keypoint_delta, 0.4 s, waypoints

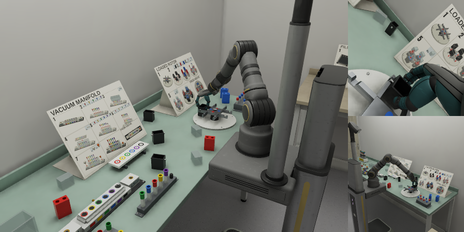R 151 659 1483, 0 100 1, -85 0 53, 30, tips 13 17 104, 20 59 105, 6 60 105. Base. Camera 1523, -1 43 90, 100 1 0

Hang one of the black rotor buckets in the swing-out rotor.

R500505499488499509513499493t501510498i499495499m500496499 B500500500
